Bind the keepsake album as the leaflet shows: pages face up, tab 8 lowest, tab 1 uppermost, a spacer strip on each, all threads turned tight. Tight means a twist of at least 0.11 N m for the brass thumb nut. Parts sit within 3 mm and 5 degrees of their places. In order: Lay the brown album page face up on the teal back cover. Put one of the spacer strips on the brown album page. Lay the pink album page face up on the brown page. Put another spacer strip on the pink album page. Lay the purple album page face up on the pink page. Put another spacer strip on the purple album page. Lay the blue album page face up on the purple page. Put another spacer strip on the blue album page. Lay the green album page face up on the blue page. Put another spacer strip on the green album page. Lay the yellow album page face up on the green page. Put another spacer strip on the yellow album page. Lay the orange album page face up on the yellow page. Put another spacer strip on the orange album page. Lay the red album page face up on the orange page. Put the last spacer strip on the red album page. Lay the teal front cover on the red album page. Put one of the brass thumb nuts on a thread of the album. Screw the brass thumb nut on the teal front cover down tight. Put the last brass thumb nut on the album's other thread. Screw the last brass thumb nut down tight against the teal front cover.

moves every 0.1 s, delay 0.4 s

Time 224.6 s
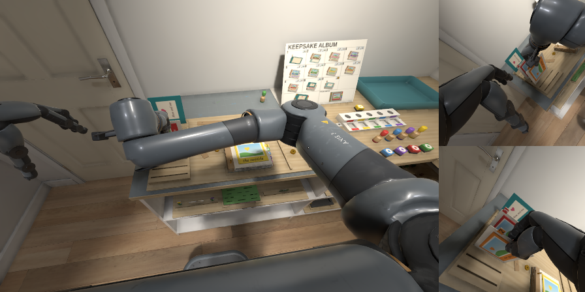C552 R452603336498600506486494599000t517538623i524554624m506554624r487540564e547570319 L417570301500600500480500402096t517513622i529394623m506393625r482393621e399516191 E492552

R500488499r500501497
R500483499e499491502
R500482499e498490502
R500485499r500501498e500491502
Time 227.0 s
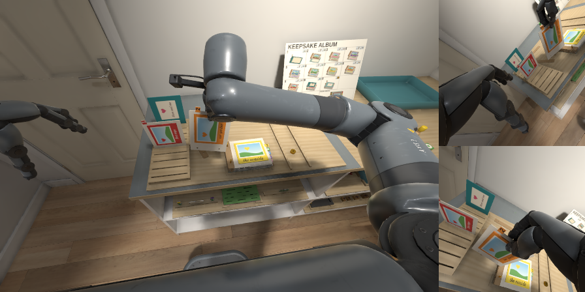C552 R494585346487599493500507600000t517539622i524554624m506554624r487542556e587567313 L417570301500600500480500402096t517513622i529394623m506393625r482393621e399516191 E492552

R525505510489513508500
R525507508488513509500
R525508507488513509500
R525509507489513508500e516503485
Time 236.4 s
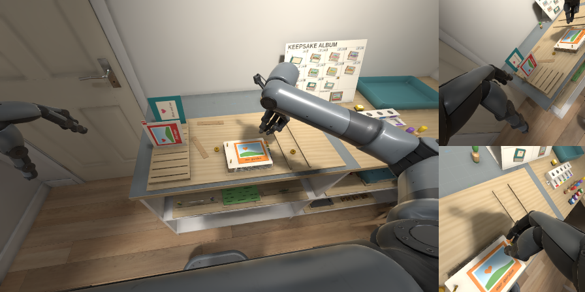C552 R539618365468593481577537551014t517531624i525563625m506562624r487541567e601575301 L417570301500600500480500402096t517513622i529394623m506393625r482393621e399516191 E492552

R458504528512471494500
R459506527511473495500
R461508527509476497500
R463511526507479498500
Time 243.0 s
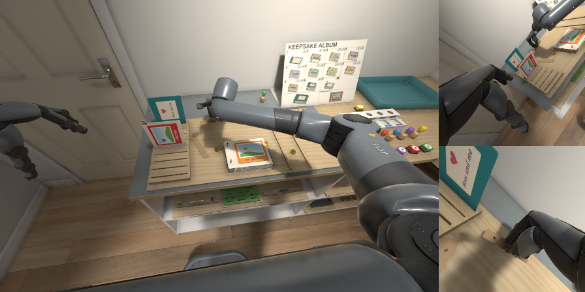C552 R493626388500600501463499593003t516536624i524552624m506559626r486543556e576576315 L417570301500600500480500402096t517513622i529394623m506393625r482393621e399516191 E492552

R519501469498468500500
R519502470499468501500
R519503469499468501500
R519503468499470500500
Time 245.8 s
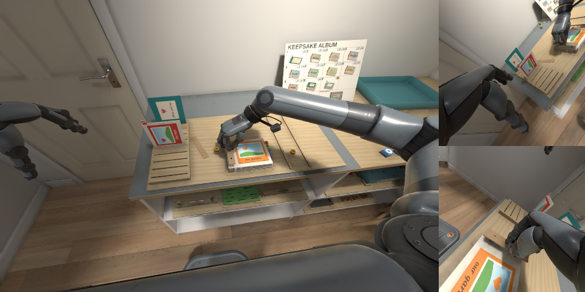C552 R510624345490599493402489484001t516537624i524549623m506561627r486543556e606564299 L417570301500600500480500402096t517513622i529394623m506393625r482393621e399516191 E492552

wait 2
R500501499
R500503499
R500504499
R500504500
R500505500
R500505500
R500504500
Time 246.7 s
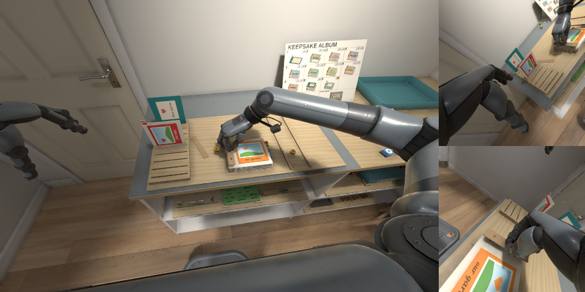C552 R510625344490599493402489484001t516537624i524549623m506561627r486543556e606565299 L417570301500600500480500402096t517513622i529394623m506393625r482393621e399516191 E492552

R500502500
R500502500
hold
R500501500
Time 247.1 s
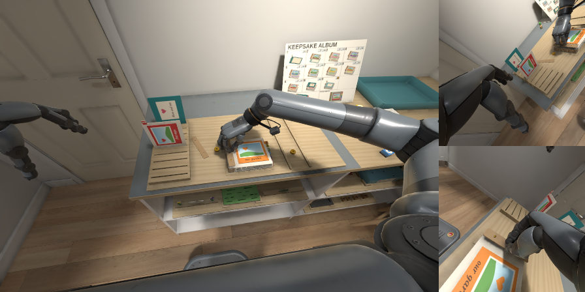C552 R510627344490599493402489484001t516537624i524549623m506561627r486543556e606566299 L417570301500600500480500402096t517513622i529394623m506393625r482393621e399516191 E492552

hold
hold
hold
hold
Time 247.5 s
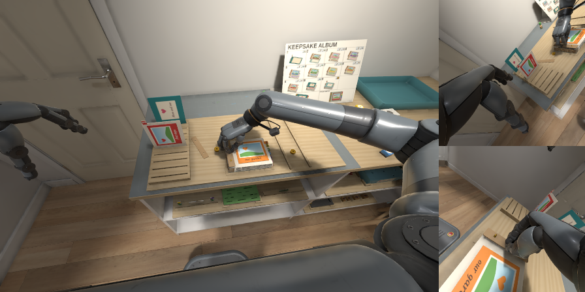C552 R510628344490599493402489484001t516537624i524549623m506561627r486543556e605566299 L417570301500600500480500402096t517513622i529394623m506393625r482393621e399516191 E492552

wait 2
R500501500
R500503500
R500504500
R500503500
R500502499
hold
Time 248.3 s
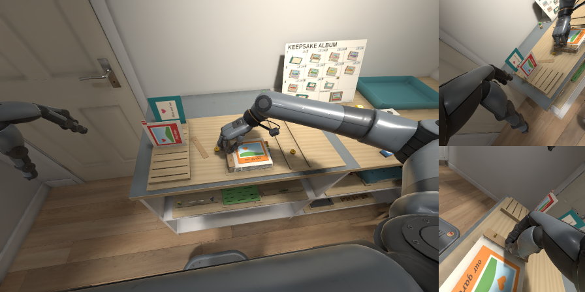C552 R510629344490599493402489484001t516537624i524549623m506561627r486543556e605566299 L417570301500600500480500402096t517513622i529394623m506393625r482393621e399516191 E492552

R500500500
hold
hold
Rt501508497i500502500m500493496r500499502
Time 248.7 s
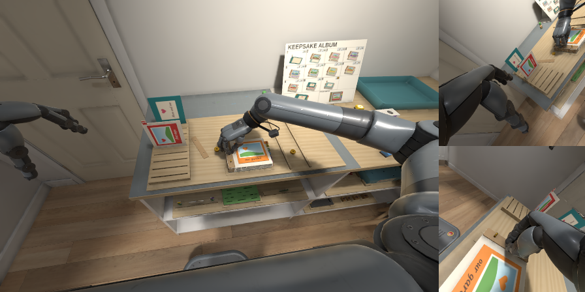C552 R510630344490599493402489484001t516537624i524549623m506561627r486543556e605567299 L417570301500600500480500402096t517513622i529394623m506393625r482393621e399516191 E492552

Rt501501499i501508501m500498497r500499505
Rt500495500i501511502m500501498r500497507
Rt500495500i501510501m500501498r500498507
Rt500495500r500500506
Rt500498500r500500504
hold
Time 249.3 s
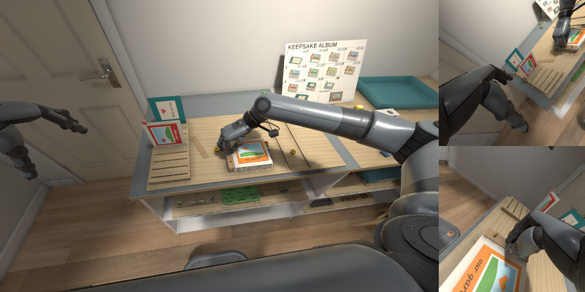C552 R510630344490599493402489484004t516536623i524553624m506561626r487541560e605567299 L417570301500600500480500402096t517513622i529394623m506393625r482393621e399516191 E492552

hold
R500497500
R500493500
R499484500500501500500
R497475500500504500500
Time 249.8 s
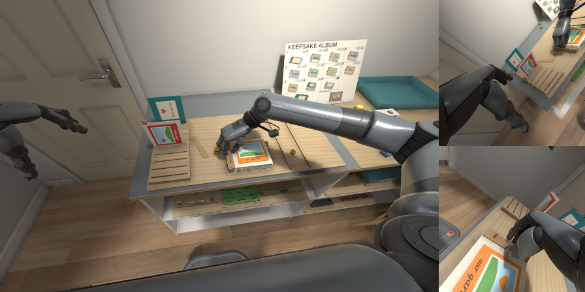C552 R510630344490599493402489484013t516532623i525561624m506562624r487540567e605567299 L417570301500600500480500402096t517513622i529394623m506393625r482393621e399516191 E492552

R493468501500511499500
R488465503500519497500e505477499
R483466504500526496500
R480468504501531496500
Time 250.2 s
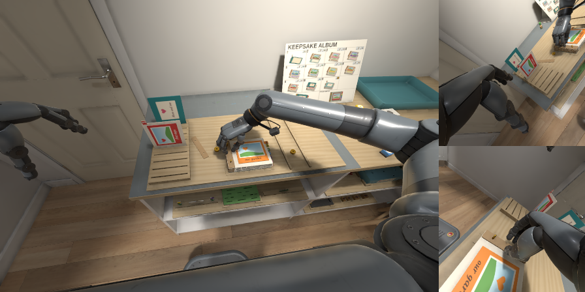C552 R509626344490599493402489485013t516532624i525561624m506562624r487540567e606566299 L417570301500600500480500402096t517513622i529394623m506393625r482393621e399516191 E492552

R478469504501533496500
R478469505501533496500
R477469505501533496500
R476471505501532497500
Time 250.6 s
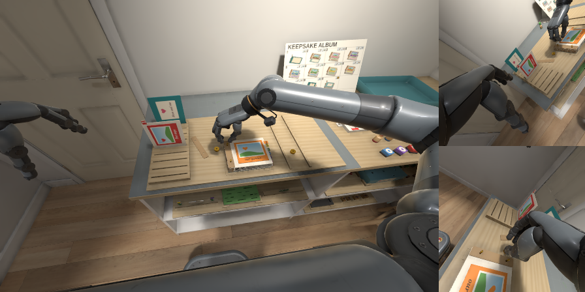C552 R505612346493600496401493511013t516532624i525561624m506562624r487540567e607557299 L417570301500600500480500402096t517513622i529394623m506393625r482393621e399516191 E492552

R472477506502530498500
R467483506502527498500
R462490506502523499500
R459496507502521500500
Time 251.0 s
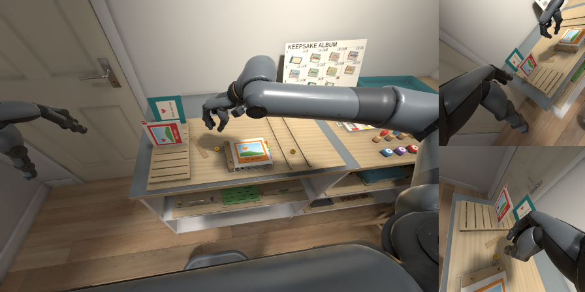C552 R495598347497600499417498556013t516532624i525561624m506562624r487540567e603552304 L417570301500600500480500402096t517513622i529394623m506393625r482393621e399516191 E492552

R457499507502520501500
R457500506502519501500e445499516
R458500505503518500500e445496511
R462499505503517500500e447496507
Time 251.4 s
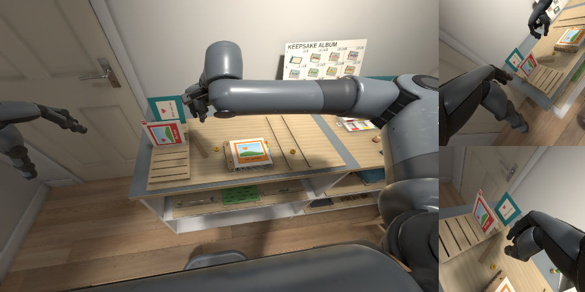C552 R482590350499600501446498584013t516532624i525561624m506562624r487540567e586552315 L417570301500600500480500402096t517513622i529394623m506393625r482393621e399516191 E492552

R471500504502513501500e460498503
R481500503501508501500
R492499502501504500500
R499500500
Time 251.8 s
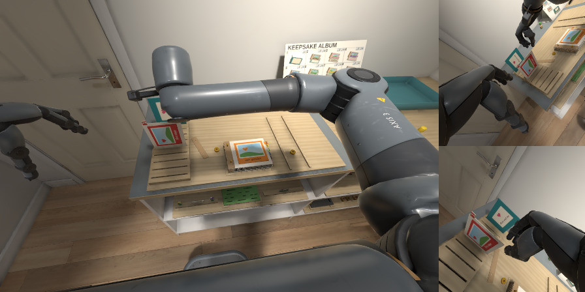C552 R463591353499600504472496596013t516532624i525561624m506562624r487540567e563553322 L417571301500600500480500402096t517513622i529394623m506393625r482393621e399516191 E492552

hold
hold
hold
R497502499
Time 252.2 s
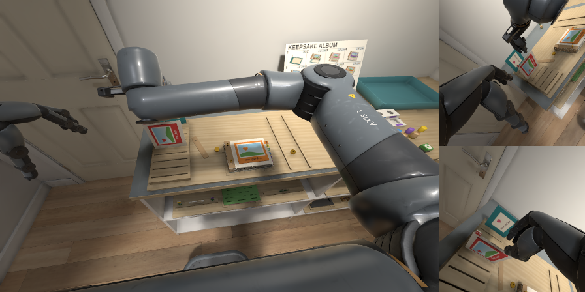C552 R454590354500600506486494599013t516532624i525561624m506562624r487540567e550552322 L417570301500600500480500402096t517513622i529394623m506393625r482393621e399516191 E492552

R494504498500500501500
R492506496
R490509496
R492511497500499500500
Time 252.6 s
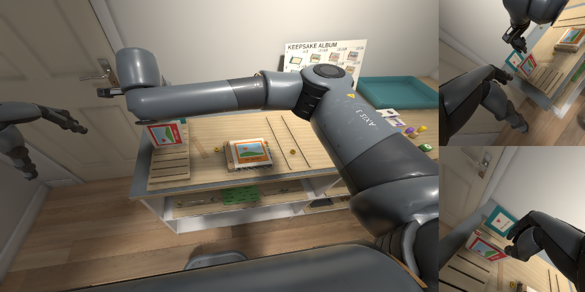C552 R454590354500600506486494599013t516532624i525561624m506562624r487540567e550552322 L417570301500600500480500402096t517513622i529394623m506393625r482393621e399516191 E492552

R494513498
R497513499
R500513500
R501512501
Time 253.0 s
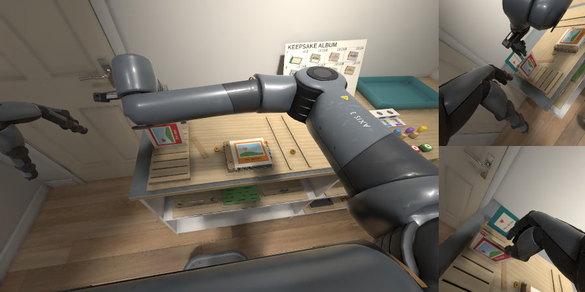C552 R451592353499600506486494599013t516532624i525561624m506562624r487540567e547553322 L417570301500600500480500402096t517513622i529394623m506393625r482393621e399516191 E492552

R501511500
R500510500
R500508500
R500506500
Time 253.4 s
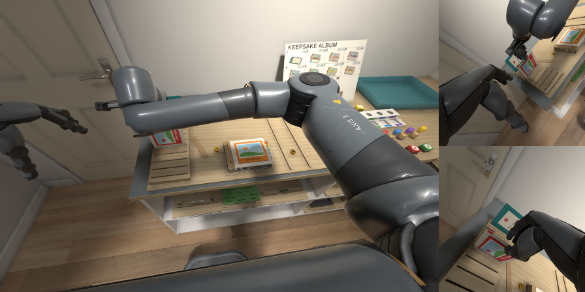C552 R449598352499600506485494599013t516532624i525561624m506562624r487540567e546556322 L417570301500600500480500402096t517513622i529394623m506393625r482393621e399516191 E492552

R500504500
hold
hold
hold
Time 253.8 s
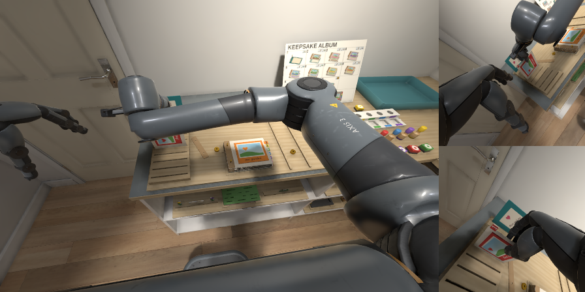C552 R449602352499600506485494599013t516532624i525561624m506562624r487540567e546558322 L417570301500600500480500402096t517513622i529394623m506393625r482393621e399516191 E492552

Rt500505500i500496500m500496500
hold
Rt500505500i500496500m500496500
Rt500505500i500495500m500495500
Rt500504500
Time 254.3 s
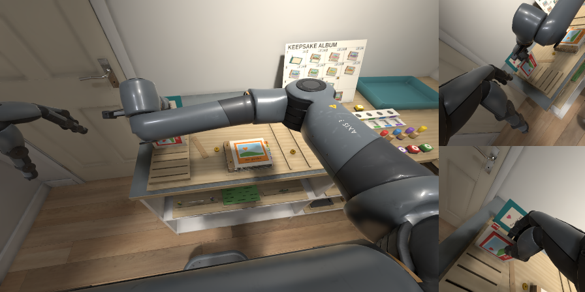C552 R449603352499600506485494599013t516532624i525561624m506562624r487540567e546559322 L417570301500600500480500402096t517513622i529394623m506393625r482393621e399516191 E492552

Rt501500500i500495500m500495500
Rt501510496i500496498m500497498r500501499
Rt503521491i499491496m500492495r500500497
Rt504529486i499488494m500489493
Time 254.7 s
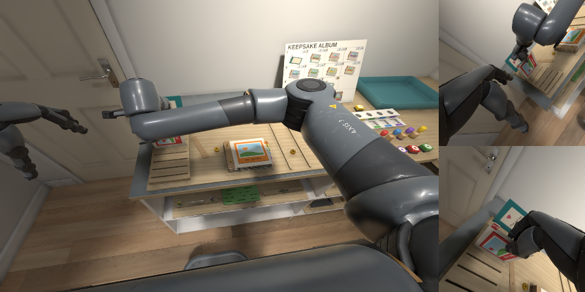C552 R449603352499600506485494599003t516537624i524557625m506557625r487540567e546559322 L417570301500600500480500402096t517513622i529394623m506393625r482393621e399516191 E492552

Rt504527487i499487494r500500497
Rt504526488i499486494m500488494r500500497
Rr500500497
R500497500r500500497
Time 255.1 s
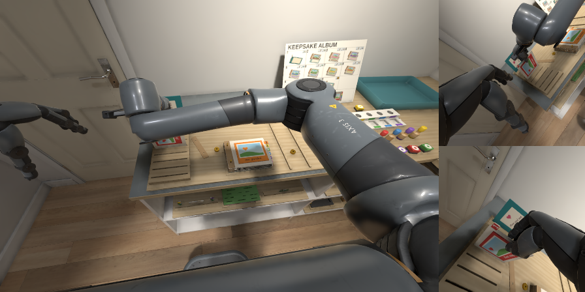C552 R449603352499600506485494599000t516539623i524555625m506556624r487540565e546559322 L417570301500600500480500402096t517513622i529394623m506393625r482393621e399516191 E492552

R500493499e500493501
R500488499r500500497
R501483499
R501481499
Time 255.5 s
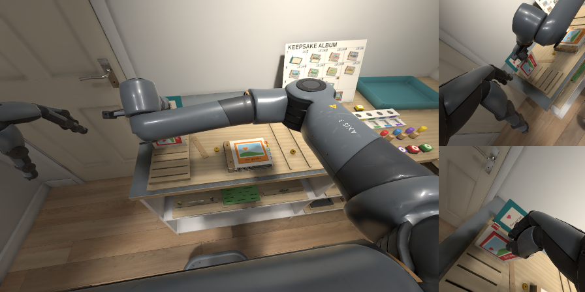C552 R449603352499600506485494599000t516540623i524555624m506555624r487540562e546559322 L417570301500600500480500402096t517513622i529394623m506393625r482393621e399516191 E492552

R501485499r500501498
R500491499
R500496500
Rr500502499
